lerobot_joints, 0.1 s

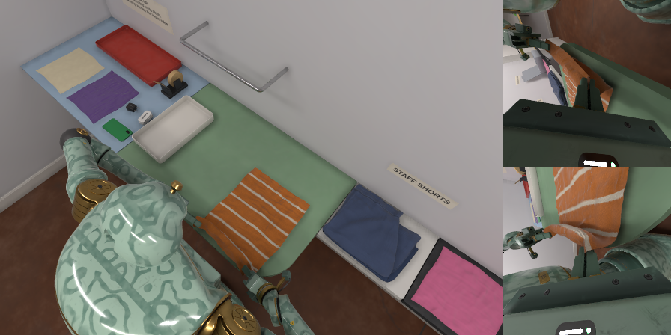R joints 43 75 -95 138 -149 13 67, 242 -125 53, 19 80 -57, 19 -60 -78, 2. L joints 59 74 -109 137 -144 11 65, 253 123 58, 16 -81 -57, 24 59 -77, 2. Torso joints 319. Base. Camera 88 -285 1129, 39 33 -86, 64 -76 -1
{"right_j1.pos": 43.1, "right_j2.pos": 75.1, "right_j3.pos": -94.9, "right_j4.pos": 138.5, "right_j5.pos": -148.7, "right_j6.pos": 13.4, "right_j7.pos": 66.7, "right_grip.pos": 2, "left_j1.pos": 59.2, "left_j2.pos": 73.6, "left_j3.pos": -109.0, "left_j4.pos": 137.3, "left_j5.pos": -144.1, "left_j6.pos": 10.7, "left_j7.pos": 65.3, "left_grip.pos": 2, "t1.pos": 319.4, "forward.pos": 0.0, "left.pos": 0.0, "turn_left.pos": 0.0}

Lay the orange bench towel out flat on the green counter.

{"right_j1.pos": 38.3, "right_j2.pos": 75.1, "right_j3.pos": -94.5, "right_j4.pos": 137.0, "right_j5.pos": -144.3, "right_j6.pos": 9.5, "right_j7.pos": 62.5, "right_grip.pos": 0, "left_j1.pos": 56.4, "left_j2.pos": 73.5, "left_j3.pos": -111.0, "left_j4.pos": 135.9, "left_j5.pos": -144.0, "left_j6.pos": 6.5, "left_j7.pos": 65.5, "left_grip.pos": 0, "t1.pos": 319.2, "forward.pos": 0.0, "left.pos": 0.0, "turn_left.pos": 0.0}
